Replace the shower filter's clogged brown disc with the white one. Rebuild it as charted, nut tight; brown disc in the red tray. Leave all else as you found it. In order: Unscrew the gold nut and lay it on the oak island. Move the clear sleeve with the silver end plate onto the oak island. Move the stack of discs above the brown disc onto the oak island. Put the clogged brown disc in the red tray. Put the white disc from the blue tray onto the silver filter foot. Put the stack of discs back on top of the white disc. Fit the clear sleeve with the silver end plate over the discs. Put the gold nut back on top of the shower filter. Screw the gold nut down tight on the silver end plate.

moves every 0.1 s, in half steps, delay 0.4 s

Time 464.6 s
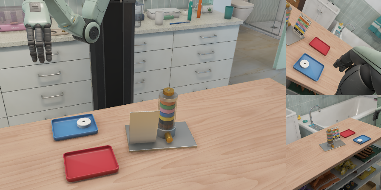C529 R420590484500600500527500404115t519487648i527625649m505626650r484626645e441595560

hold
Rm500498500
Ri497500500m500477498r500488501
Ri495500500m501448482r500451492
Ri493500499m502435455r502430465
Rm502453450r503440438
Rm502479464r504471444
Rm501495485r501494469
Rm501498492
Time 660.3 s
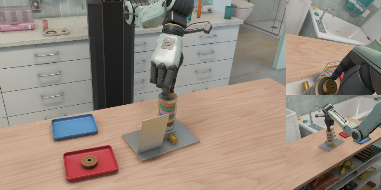C529 R523604442499600501471500404022t519527649i520585650m508552588r487548580e498571548

R502500499501432498500
R502500499501432498500
R501500498501430498500
R500502500502430499500
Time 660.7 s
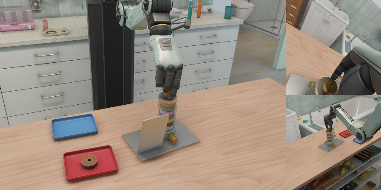C529 R523604442499600500525500403022t519527649i520585650m508552589r487548580e490574549

R500500500502440499500
R500498500502458499500
R502498501502476499500
hold
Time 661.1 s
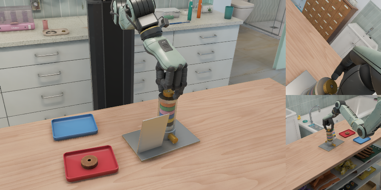C529 R523605442499600499571500429022t519527649i520585650m508552589r487548580e485570544

R499500502
hold
hold
Rt500504500i500496500
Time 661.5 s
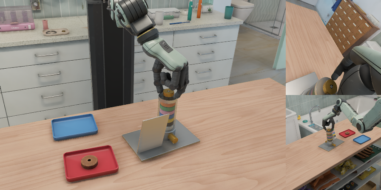C529 R524604442499600499587500452022t519527649i520585650m508552589r487548580e483564536

R500502500500502500500t500505500i500494500
Rt500505500
R500500500500502500500t500500499i501494500
R500500500500504500500t500499500i500497500
R500500500500506500500t501507498i501493498r500500499
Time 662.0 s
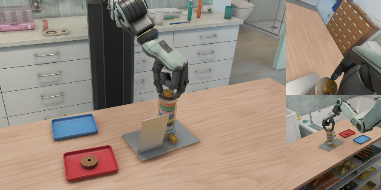C529 R523604442500600500587500451021t519528649i520585650m508552589r487548580e483564536

R500500500500508500500t501514497i502488496m500500497r500500497
R500500500500516500500t502519495i503484495m500500496r500500496
R500498500500538500500t502518496
R500498500500558500500t502517496i502485496m500500496r500500496
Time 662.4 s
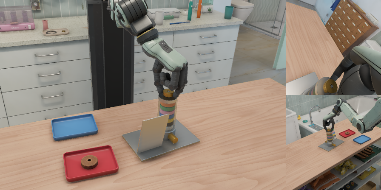C529 R523605442500600500586500449017t519530649i520580651m508552589r487548580e483565536

R500498500500566500500m500500496
R500498500500570500500m500500496r500500497
R500498500498570501500m500500496r500501497
R500498500498566501500
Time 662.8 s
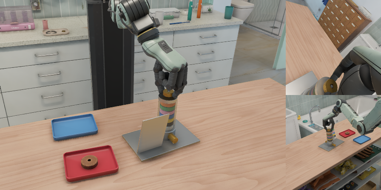C529 R523605442500600500577500436014t519532648i521578650m508552586r487548576e484568540

R500498500499548502500m500500496r500501497
R501498498499526502500
R501498498499512502500m500501498r500501497
hold
